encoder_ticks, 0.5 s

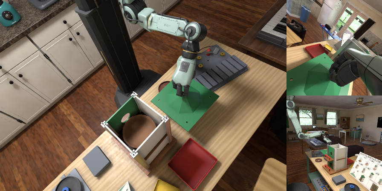R joints 5 10 89 -41 -87 74, 570 -178 213, 2 -9 -100, 15 -99 9, 2, tips 20 44 148, 31 64 150, 8 67 150, -14 51 68. Torso joints 826. Base. Camera 770 -559 915, -43 31 -85, 78 60 -18
2105,2161,3058,1585,1054,2894,2,20,44,148,31,64,150,8,67,150,-14,51,68,826,0,0,2048

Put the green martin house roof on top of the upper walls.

2111,2184,3200,1576,929,2768,0,22,59,143,29,56,147,7,59,146,-14,51,68,826,0,0,2048
